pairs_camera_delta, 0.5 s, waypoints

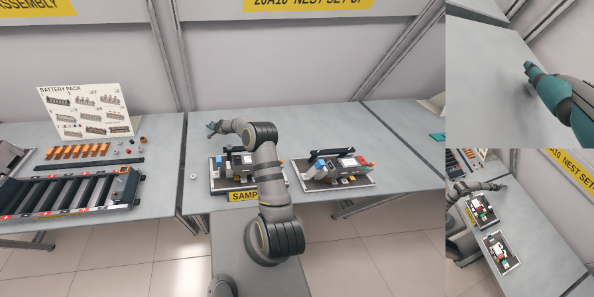R -52 -95 937, -5 50 86, -35 -82 46, 16, tips 47 87 62, 21 112 91, 4 119 94. Base. Head -6 53. Camera 690, 0 -61 -80

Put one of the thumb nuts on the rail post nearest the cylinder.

position x=+14 y=+32 z=-24 rotation rx=-3.0 ry=+1.0 rz=-0.8 grip=-3 thumb thumb_x=+0 thumb_y=+0 thumb_z=+0 index index_x=+0 index_y=-1 index_z=+0 middle middle_x=+0 middle_y=-5 middle_z=+4 | base forward=+0 left=+0 turn_left=+0.0
